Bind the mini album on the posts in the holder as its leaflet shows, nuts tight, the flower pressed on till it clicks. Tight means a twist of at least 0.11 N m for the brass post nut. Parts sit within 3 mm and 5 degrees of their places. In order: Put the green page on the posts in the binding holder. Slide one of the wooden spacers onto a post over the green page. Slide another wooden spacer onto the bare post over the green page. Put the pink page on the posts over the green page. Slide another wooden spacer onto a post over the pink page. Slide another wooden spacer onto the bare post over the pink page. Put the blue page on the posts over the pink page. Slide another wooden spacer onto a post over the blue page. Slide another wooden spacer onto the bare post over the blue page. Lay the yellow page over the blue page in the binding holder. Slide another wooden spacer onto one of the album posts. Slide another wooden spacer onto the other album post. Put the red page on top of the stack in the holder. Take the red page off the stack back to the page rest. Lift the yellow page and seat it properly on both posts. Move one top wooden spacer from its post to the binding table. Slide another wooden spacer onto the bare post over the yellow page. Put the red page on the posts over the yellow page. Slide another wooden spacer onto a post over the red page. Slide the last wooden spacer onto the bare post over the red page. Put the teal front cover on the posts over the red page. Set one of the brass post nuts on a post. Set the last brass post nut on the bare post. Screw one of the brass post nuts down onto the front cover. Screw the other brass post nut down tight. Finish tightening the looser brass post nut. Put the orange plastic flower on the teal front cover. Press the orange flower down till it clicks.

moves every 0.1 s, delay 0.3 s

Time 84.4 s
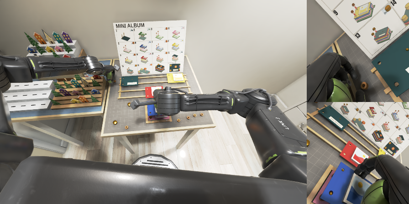C557 R504619320501600502490498600062t515508624i524585626m507585625r490542556l478542551e582582299 L433634376500600500500500400012t518472606i517433608m507457574r490460566l479461559e391550297 E505557

R502512497501500501500 L502512502
R502517498 L502514501
R501519498 L502512500t500495500i500505500
R501515498t501510499i499491499m500494499 L501507499
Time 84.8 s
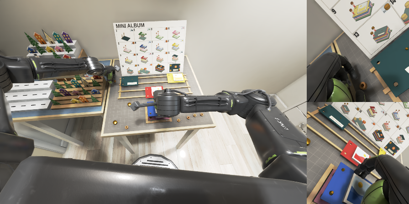C557 R504621320501600503490497599062t515508624i524585626m507585625r490543556l478542551e582583299 L434636376500600500500500400012t518472606i517433608m507457574r490460566l479461559e392551297 E505557

R501509498t500504500i500494499m500496500 Li501505500
Rt500497501i500501500m500500501r500499502l500499501 Li501505500
Rt500488502i500510501m500509501r500499504l501498505 Lt500499500i501505500
Rt500481501i500513500m500514500r500497507l501497506 Lt500501500i499500500
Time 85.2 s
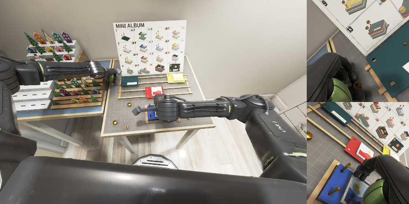C557 R504627320500600504490496599042t515521623i523578625m506578624r490543556l478542551e583587297 L434641377500600500500500400006t518468606i518438608m507457574r490460566l479461559e393554299 E505557

Rt501480501i500510500m500512500r500498507l501498506 Lt500500499i500501499
Rt501479500 Lt500497498i500502498m500500497r500500497l500500498
Rt501478499 Lt501495497i501504498
R501507495500499499500t501477499r500500502l500500501 Lm500500497r500500497l501500497
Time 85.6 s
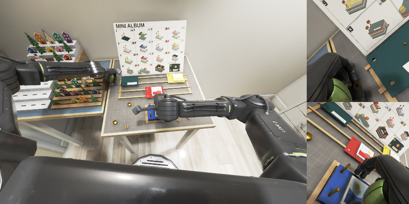C557 R504627320499600504491496599055t515518624i524588626m506588625r490540562l479539556e583587297 L434641377500600500500500400005t517469607i518441607m507457574r490460566l479461559e393554299 E505557

Rt500486499 Lt501495498i501506498m500500497r500500497
Rt500502500 Lm500500497l501499498
Rt500508501 Lt500495498m500500497r500500497l500500498
Lm500500497l500500498
